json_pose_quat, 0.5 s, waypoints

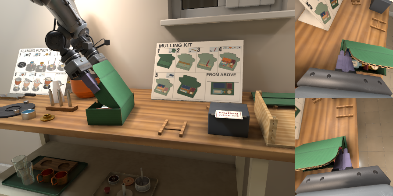R 369 -77 141, 51 -22 -83, -40 -92 -1, 3. L 446 100 138, 55 -25 -80, -40 -92 1, 3. Base. Camera 372 -870 336, 22 93 -30, 97 -25 -6
{"right": {"position": [0.369, -0.077, 0.141], "rotation": [0.056, 0.937, -0.197, 0.282], "gripper": 0.003}, "left": {"position": [0.446, 0.100, 0.138], "rotation": [0.068, 0.928, -0.192, 0.312], "gripper": 0.003}, "base": [0.000, 0.000, 0.000]}

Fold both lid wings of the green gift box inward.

{"right": {"position": [0.352, -0.070, 0.114], "rotation": [0.087, 0.890, -0.185, 0.408], "gripper": 0.006}, "left": {"position": [0.429, 0.108, 0.110], "rotation": [0.093, 0.875, -0.182, 0.439], "gripper": 0.006}}
